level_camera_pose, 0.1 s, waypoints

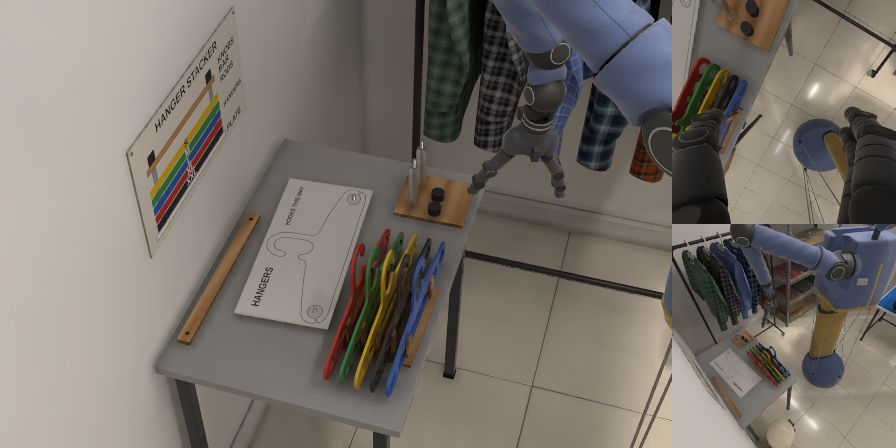R 333 1475 1580, -10 99 7, 99 10 10, 152, tips 0 -92 177, 15 90 178, -15 90 178. Base. Camera 2504, -2 71 71, 100 3 0
R583869645490599507599510510152t500500500i500500500m500500500 B500500500

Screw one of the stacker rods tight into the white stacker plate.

R583866652489598516598509517152 B500501501
